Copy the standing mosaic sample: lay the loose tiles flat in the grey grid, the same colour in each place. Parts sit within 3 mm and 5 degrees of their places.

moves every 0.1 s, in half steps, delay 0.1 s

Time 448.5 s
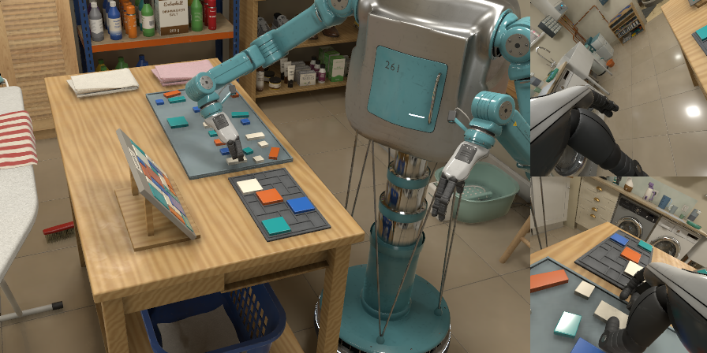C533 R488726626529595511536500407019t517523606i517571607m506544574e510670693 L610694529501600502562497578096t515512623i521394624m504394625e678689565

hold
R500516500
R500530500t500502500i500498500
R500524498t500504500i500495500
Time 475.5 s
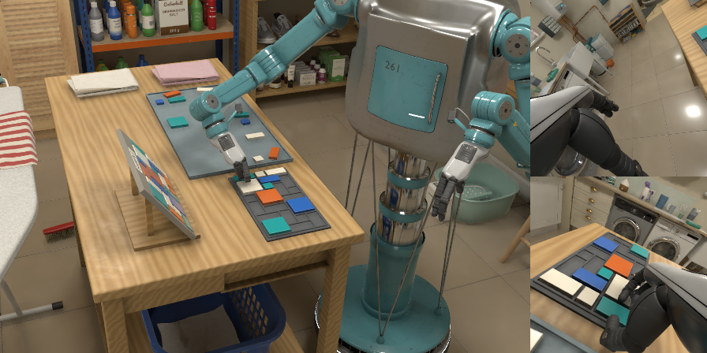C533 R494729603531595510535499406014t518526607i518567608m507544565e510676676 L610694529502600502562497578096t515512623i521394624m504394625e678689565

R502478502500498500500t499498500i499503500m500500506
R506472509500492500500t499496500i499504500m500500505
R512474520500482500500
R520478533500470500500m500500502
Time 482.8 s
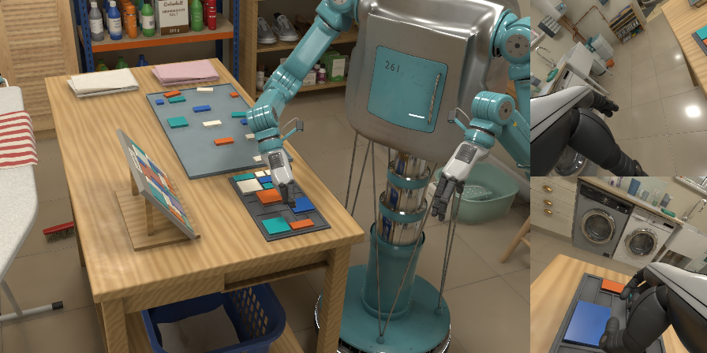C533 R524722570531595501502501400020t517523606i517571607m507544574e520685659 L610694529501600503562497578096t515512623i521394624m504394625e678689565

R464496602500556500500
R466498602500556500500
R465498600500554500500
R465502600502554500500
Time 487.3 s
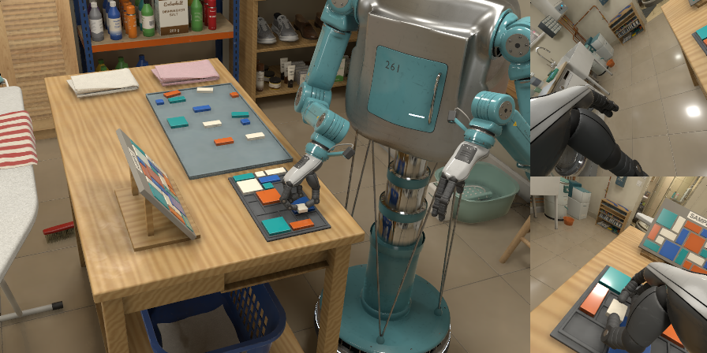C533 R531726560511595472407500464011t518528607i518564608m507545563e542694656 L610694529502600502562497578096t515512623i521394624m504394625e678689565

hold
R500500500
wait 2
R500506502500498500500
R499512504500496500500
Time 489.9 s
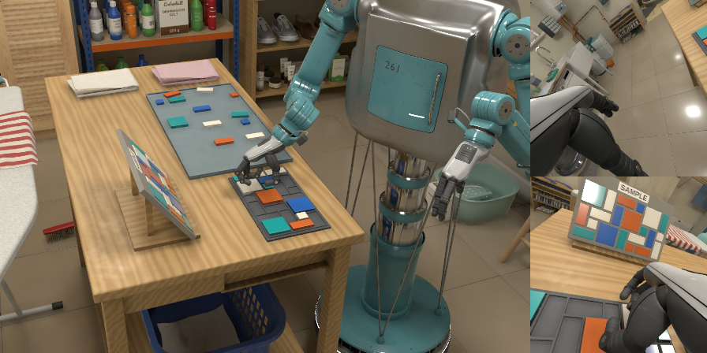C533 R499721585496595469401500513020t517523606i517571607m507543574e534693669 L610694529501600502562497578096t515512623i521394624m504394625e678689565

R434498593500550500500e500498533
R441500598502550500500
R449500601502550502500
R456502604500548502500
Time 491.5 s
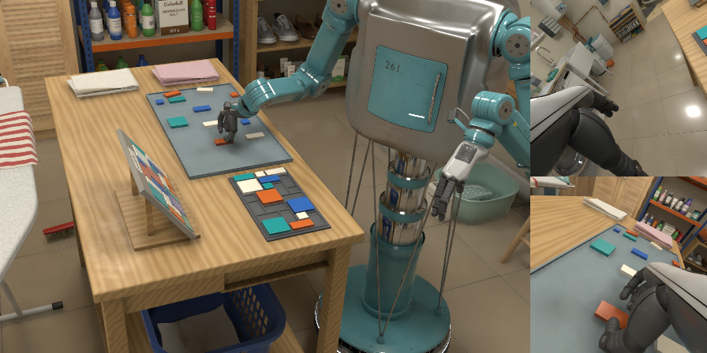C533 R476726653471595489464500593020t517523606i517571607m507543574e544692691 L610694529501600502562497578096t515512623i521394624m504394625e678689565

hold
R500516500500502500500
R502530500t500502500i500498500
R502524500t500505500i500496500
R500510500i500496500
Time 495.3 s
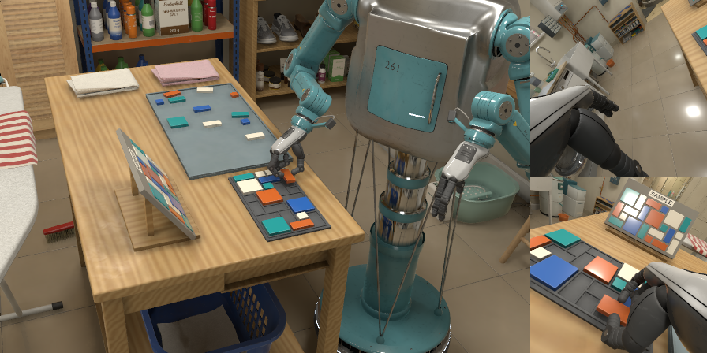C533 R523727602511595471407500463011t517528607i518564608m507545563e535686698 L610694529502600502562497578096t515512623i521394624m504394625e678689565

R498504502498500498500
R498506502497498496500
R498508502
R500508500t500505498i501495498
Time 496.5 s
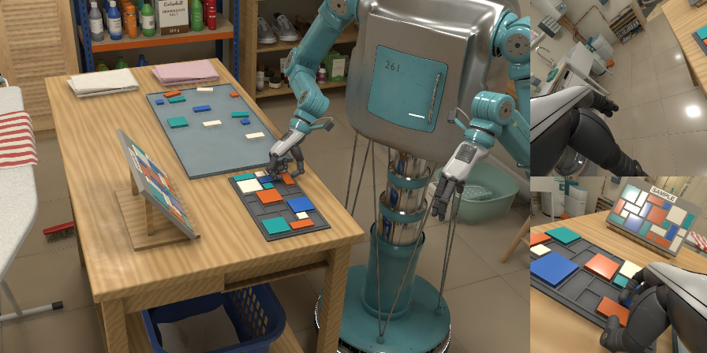C533 R523729602513595470407501463015t517525607i518567608m507544567e535686699 L610694529502600502562497578096t515512623i521394624m504394625e678689565

R490474514500508500500t499497500i499504500m499500506
R481478530500516500500
R465482551500528500500e503486530
R451484568502540500500m500500501e507482537
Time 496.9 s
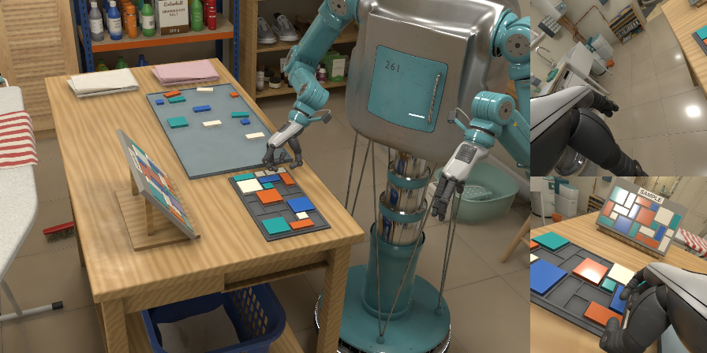C533 R520724606510594468404501471019t516523607i517571608m506544573e535685701 L610694529501600502562497578096t515512623i521394624m504394625e678689565

R443486579502548500500e513480540
R441490586500550502500e518478541
R437494591502552502500e519480539
R435494589502552500500e522484531
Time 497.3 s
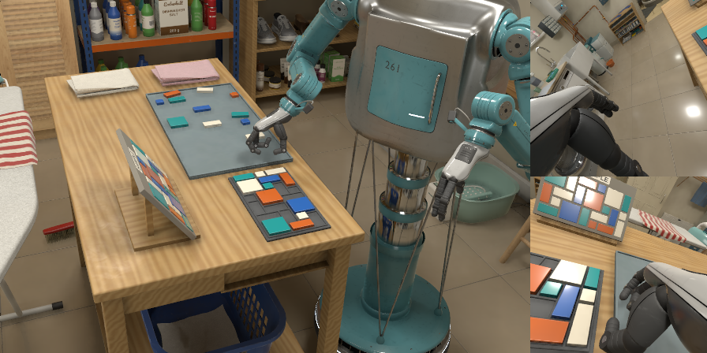C533 R508721623499594467400501504020t516523607i517571608m506543574e537680710 L610694529501600502562497578096t515512623i521394624m504394625e678689565

R435498589502554500500e523488524
R437500591502554502500e522492518
R437500591502554502500e519496513
R435502589502554500500e516500507
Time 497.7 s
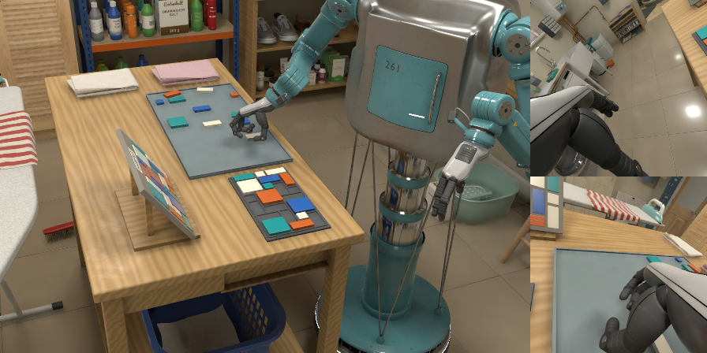C533 R492721645486595471411501546020t516523607i517571608m506544574e543677717 L610694529501600502562497578096t515512623i521394624m504394625e678689565

R435506589502554500500e512504500
R435506589502554500500e509508494
R437508589502552500500e502512489
R437510587502552502500e495512485
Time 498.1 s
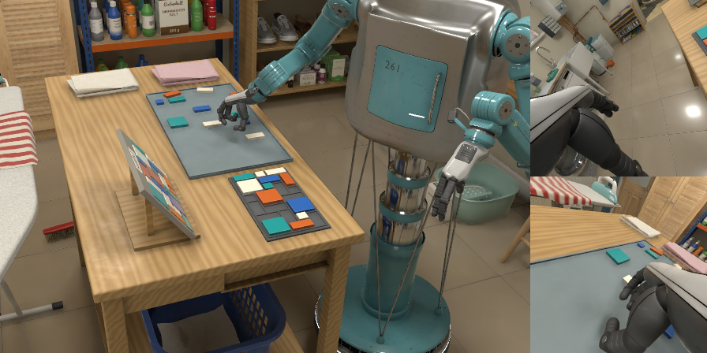C533 R478722664477595479435501576020t516523607i517571608m506544574e545678716 L610694529501600502562497578096t515512623i521394624m504394625e678689565

R443512578502546502500e490512481
R453514566502540500500e489510482
R464516547502530500500e489510484
R475516531500520502500e492508487
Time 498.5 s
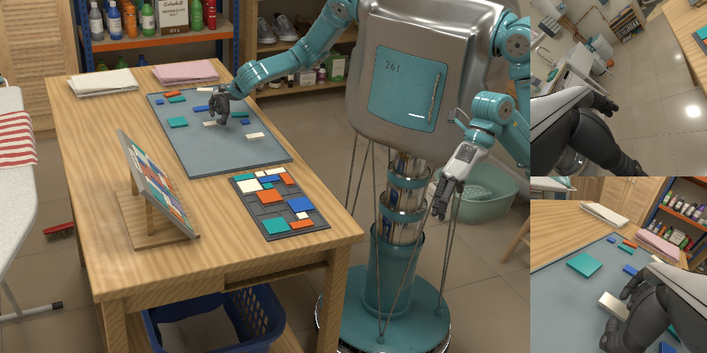C533 R468724677472595487458501591020t516523607i517571608m506544574e543679714 L610694529501600502562497578096t515512623i521394624m504394625e678689565

R487512517500510502500
hold
hold
hold
R500516500
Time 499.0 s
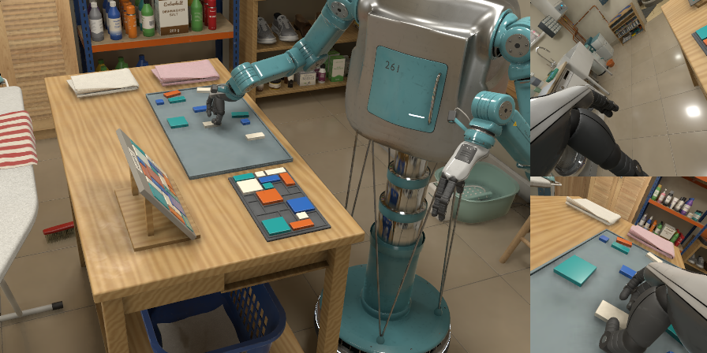C533 R466726680471595489464500593020t516523607i517571608m506544574e542680712 L610694529502600502562497578096t515512623i521394624m504394625e678689565

R500530502t501503500i501497500
R500524502t501506500i501495500
R500510502i501495500
Ri500495500
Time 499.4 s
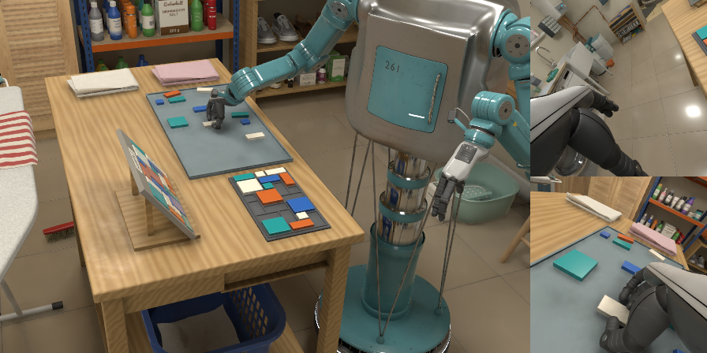C533 R466730681471595489464500593016t517525607i517569608m506544574e543681711 L610694529502600502562497578096t515512623i521394624m504394625e678689565

R502502500i500495500
Rt500496499i500499499
Rt500499499i501498499
Rt500503498i501496498m500500497
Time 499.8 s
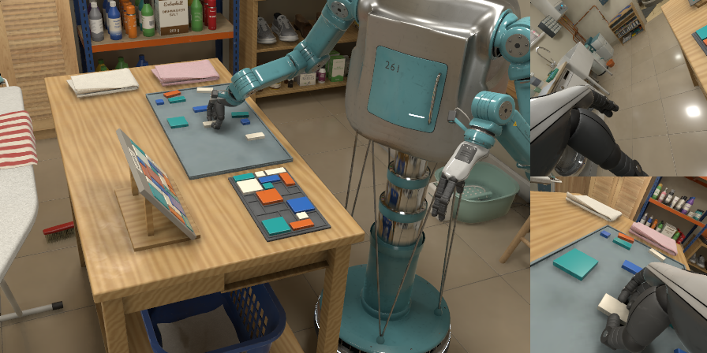C533 R466731681471595489464500593012t517527607i518565608m506543574e543681711 L610694529501600502562497578096t515512623i521394624m504394625e678689565

R500498500t500506498i501493497
R500484500m500500497
R500470498500498500500t500506498i501493498m500500497
R507468484500492500500m500500497
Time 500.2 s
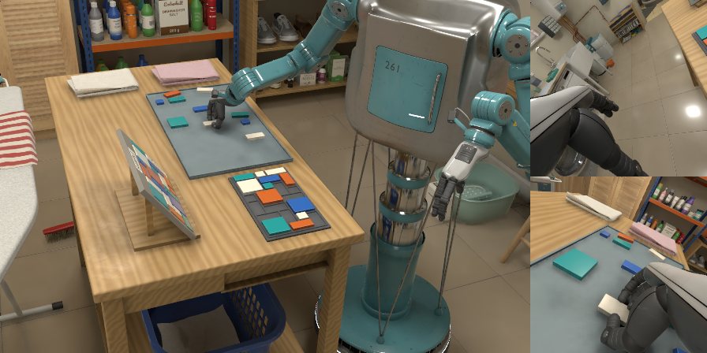C533 R466730681471595489464500593011t517528606i518564607m506544571e543681712 L610694529502600502562497578096t515512623i521394624m504394625e678689565

R519474468500484500500m500500497e498490511
R533478445500472500500m500500497e500490512
R544482427500462500500e502492510
R553486413500454500500i501492496m500500497e499494506
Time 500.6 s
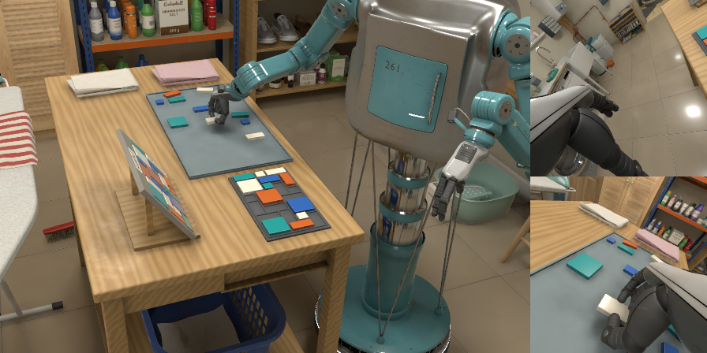C533 R470724674472595485453500588010t517528607i518564608m506544567e543679714 L610694529502600502562497578096t515512623i521394624m504394625e678689565

R558488404500450500500e494496503
R559492400500448498500e489498496
R559494398500448498500m500501498e484502491
R559496398500448500500e481504485
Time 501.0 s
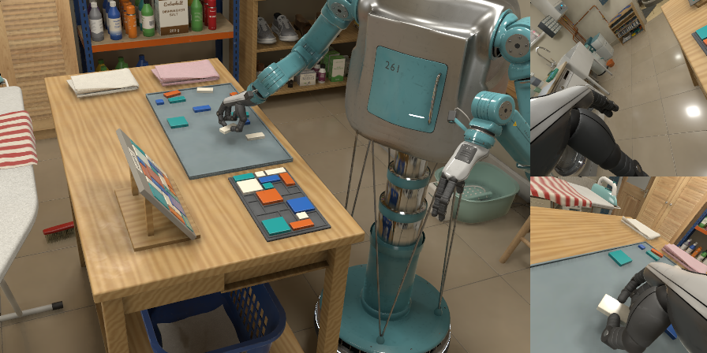C533 R482721654479595477426500567010t517528607i518564608m506544564e542679714 L610693529502600502562497578096t515512623i521394624m504394625e678689565

R559498398498446500500e480508479
R559500398498446498500e479512473
R559502398500448498500e479518465
R559504398500448498500e478518459
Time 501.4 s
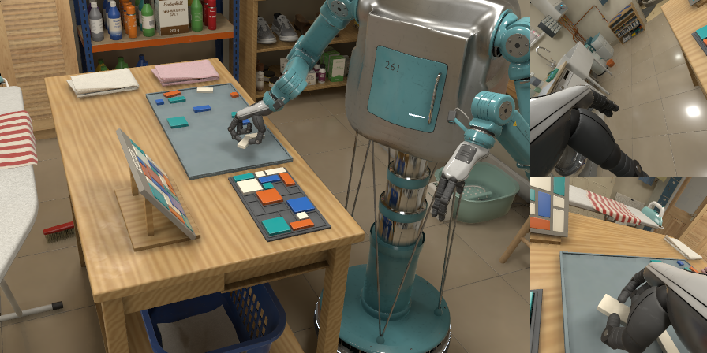C533 R495721632489595471406499534011t517528607i518564608m506545563e538681709 L610694529502600502562497578096t515512623i521394624m504394625e678689565

R559508398498448498500e480518455
R559510398498448498500
R557512398500448500500
R550514407500452500500
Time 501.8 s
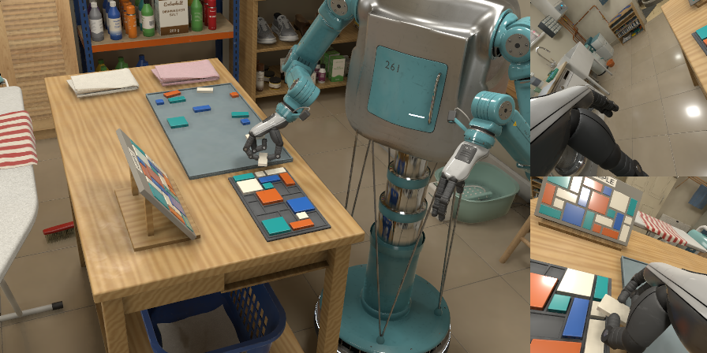C533 R508722611501595469400500497011t517528607i518564608m506545563e534685699 L610694529502600502562497578096t515512623i521394624m504394625e678689565

R543516423498460498500
R532518443498470498500
R521520462500480498500
R511512480e492500487
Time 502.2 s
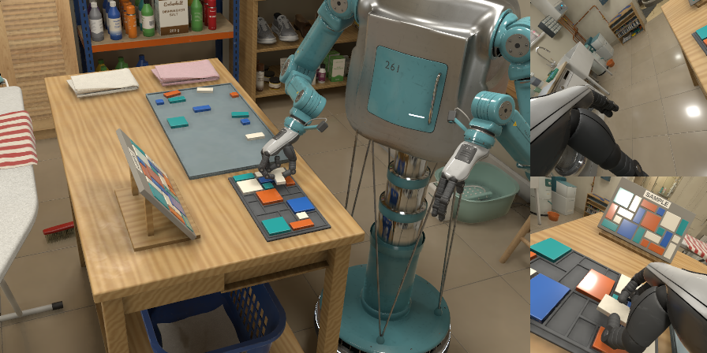C533 R518725594509595471405500468011t517528607i518564608m506545563e532688690 L610694529502600502562497578096t515512623i521394624m504394625e678689565

Re493498497
hold
hold
R498504500497496496500
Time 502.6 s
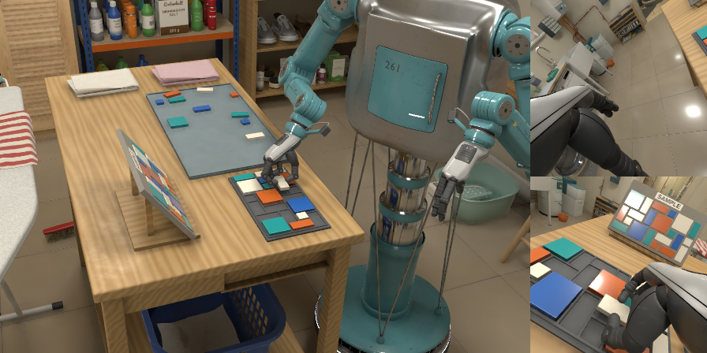C533 R519727592511595472407500464011t517528607i518564608m506545563e531689688 L610694529502600502562497578096t515512623i521394624m504394625e678689565

R498508500497494494500
R498510500499496496500
R500508500t500504498i501494498
R500506500t500501499i500498499
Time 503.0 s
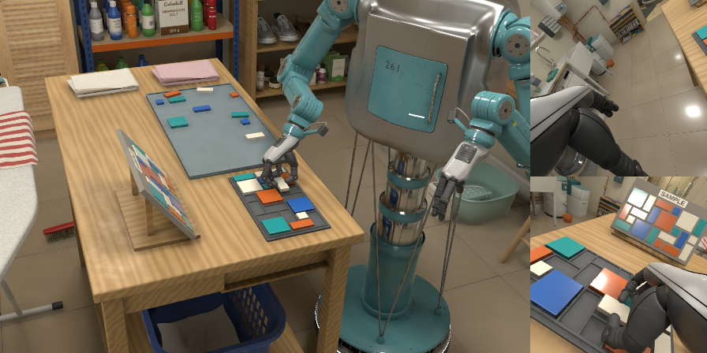C533 R519728592514595471408502461011t517528607i518564608m506545563e530688689 L609694529502600502562497578096t515512623i521394624m504394625e678689565

R500506500t500499500i500501500
Rt500498500
Rt500497500i500502500
Rt500498500i500503500
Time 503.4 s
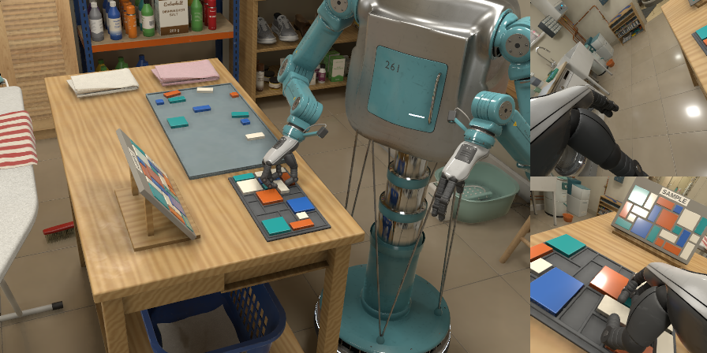C533 R519729592514595471408502461012t517527607i518564608m506545563e531688689 L610694529502600502562497578096t515512623i521394624m504394625e678689565

R500498500
R500488500
R498478502t499498500i499503500m500499503
R486474511500508500500t499497500i499504500m500499507
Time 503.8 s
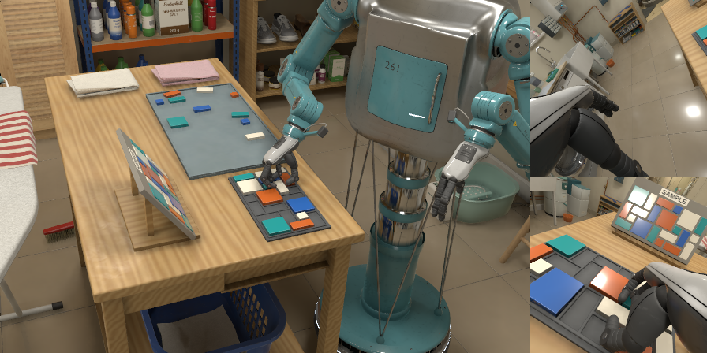C533 R519729592515595471408502461015t518525607i518567608m506545563e530688689 L610694529502600502562497578096t515512623i521394624m504394625e678689565

R468478524500516500500m500498507
R449482546500528500500m500500506
R434484563502536500500m500500505e494482536
R429488578502544500500i500500499e498480543
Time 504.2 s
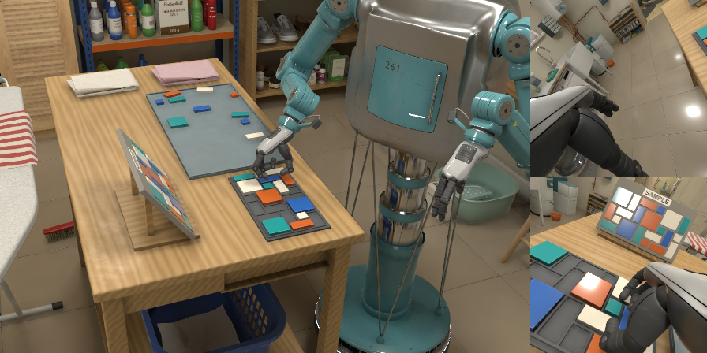C533 R511723599510595469403502476019t517523607i517571608m506543571e529685694 L610694529501600502562497578096t515512623i521394624m504394625e678689565

R427490589502550500500e504482546
R434492595500554502500e513484546
R441494600502554502500
R452496604502554502500
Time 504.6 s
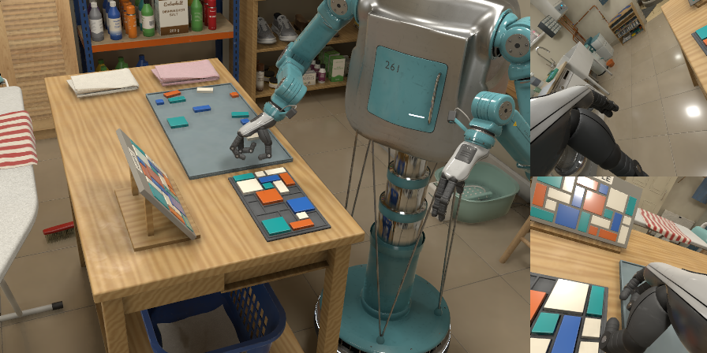C533 R497721615500595468400503507019t517522607i517571607m506543574e530682702 L610694529501600502562497578096t515512623i521394624m504394625e678689565

R459498609502554502500
R470502613502554502500
R480504615502554502500e542484541
R491506618502552502500e546484542
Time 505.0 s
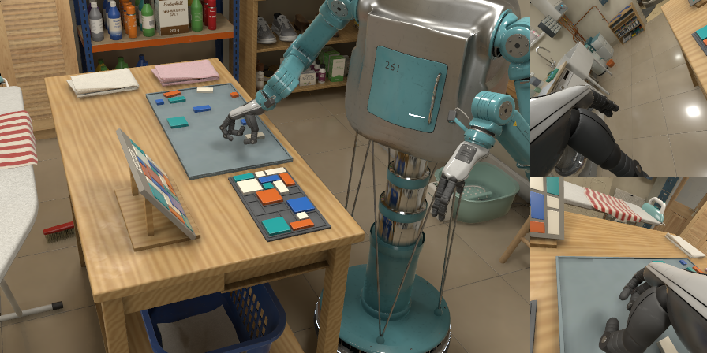C533 R488721638488595471410502544019t517522607i517571607m506543574e537679711 L610694529501600502562497578096t515512623i521394624m504394625e678689565

R500508620502552502500e554486539
R510510622502552502500e563486535
R518510619502550502500e567484531
R522512608502544500500e564486525
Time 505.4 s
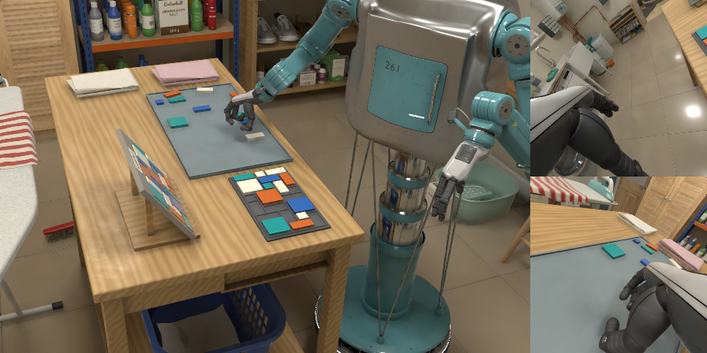C533 R487722663477595478433501574019t517522607i517571607m506543574e548675720 L609694529501600502562497578096t515512623i521394624m504394625e678689565

R523514591502536500500e556488518
R519518568502526500500e543490511
R515518546502518500500e529494505
R508512523502510500500
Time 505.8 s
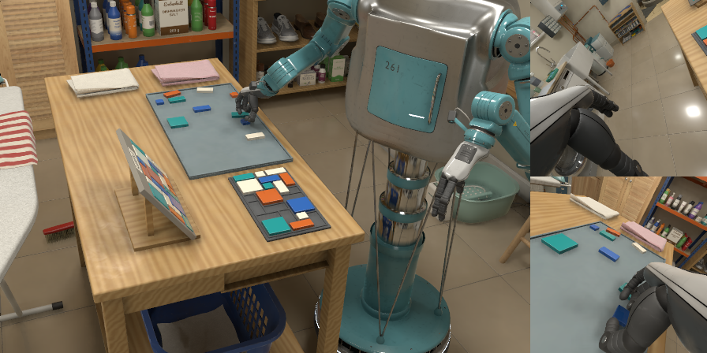C533 R491725683472595485455501589019t517522607i517571607m506543574e560672725 L610693529501600502562497578096t515512623i521394624m504394625e678689565

hold
hold
hold
R500516500
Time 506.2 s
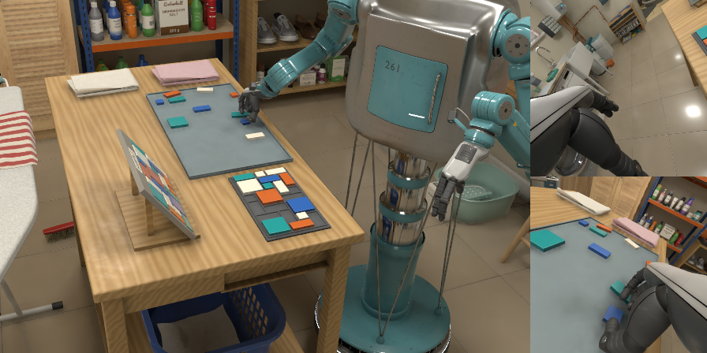C533 R492726686472595487459500591019t517522607i517571607m506543574e562672725 L610694529502600502562497578096t515512623i521394624m504394625e678689565

R500530500t500503499i500498500
R500526500t501506499i501495500
hold
Ri501496500
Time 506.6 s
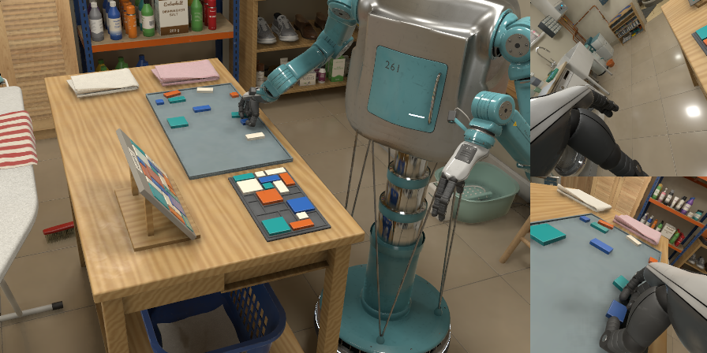C533 R492730686472595487459500591016t517525606i517569607m506543574e563673724 L610694529502600502562497578096t515512623i521394624m504394625e678689565

R500506500i500496500
Ri500496501
Rt500499501i500501501
Rt500500499i500499500
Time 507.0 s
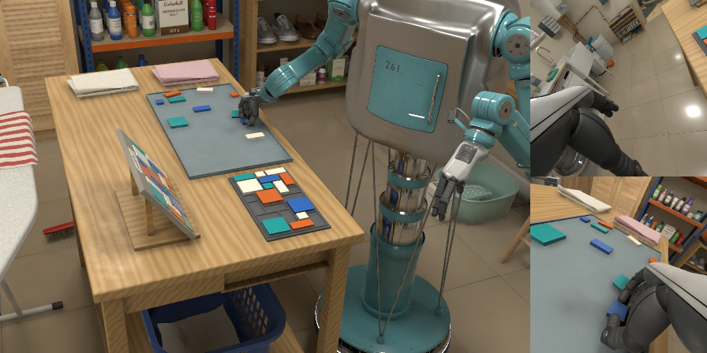C533 R492730686471595488459499591011t518528606i518564607m506543574e563674724 L610694529501600502562497578096t515512623i521394624m504394625e678689565

R500502500t500502499i500499499m500500498
R500488500m500500497
R502474498t500504499i500497499m500500497e496490509
R503470483500492500500t500504499i500495499m500500497
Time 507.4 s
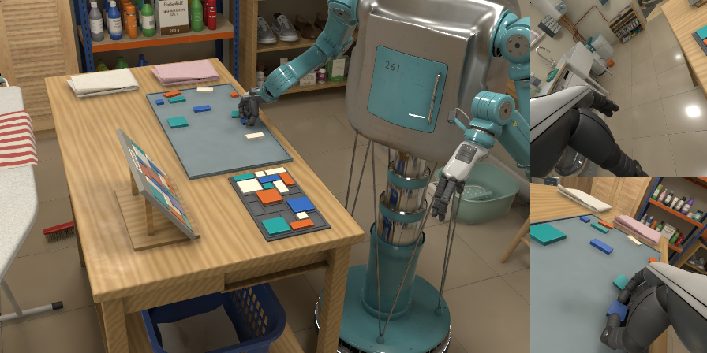C533 R492729686472595487459500591010t518528606i518564607m506543572e563674724 L610694529502600502562497578096t515512623i521394624m504394625e678689565

R503474463500484500500t500503499i501496499m500500497
R502478435500472500500t500502499m500500497
R504482412500464500500m500500497e459510489
R505486393500456500500m500501498e448516481
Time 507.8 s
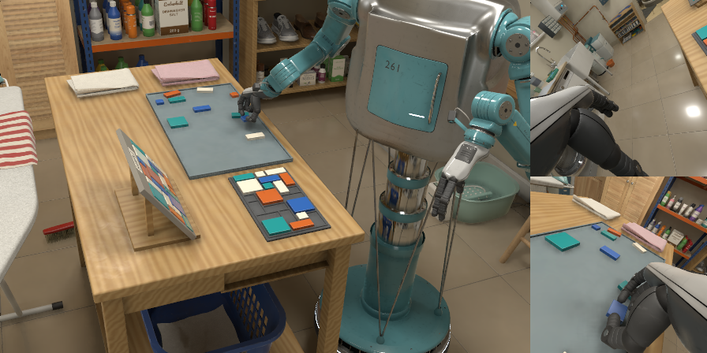C533 R492724678473595484449500586010t518529607i518564608m506543568e559673724 L610694529502600502562497578096t515512623i521394624m504394625e678689565

R505488383500452500500e442520472
R506492379500450498500t500503498i500496498m500501499e443524464
R506494379498448498500t500504498i500495498m500501498e443522457
R506496379498448498500i501494498m500501498e445522453
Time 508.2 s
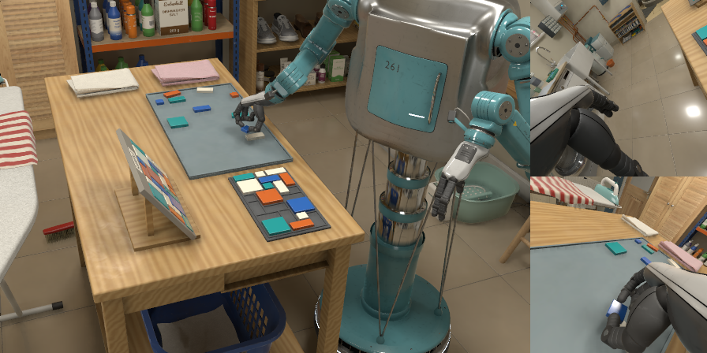C533 R494721654480595477423499564010t518529607i518564608m506544566e547677718 L610694529502600502562497578096t515512623i521394624m504394625e678689565

R506498379498448500500t500505497i501494497m500500498e447522445
R506500377498450500500t500506497i501493496e450522440
R506502377498450500500m500500499
R504504377500448498500i501493497
